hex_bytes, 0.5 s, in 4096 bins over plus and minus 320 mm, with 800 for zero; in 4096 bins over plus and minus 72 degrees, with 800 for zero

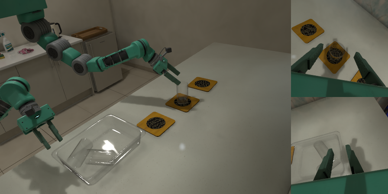R -368 516 566, 55 70 -46, -65 1 -76, 36. L 115 524 1010, 72 69 -7, -10 0 -99, 96. Base. Camera 1731, -5 53 85, 100 10 0

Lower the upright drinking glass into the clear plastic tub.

800800800800800800A7B7457E89CE800800800276800800800
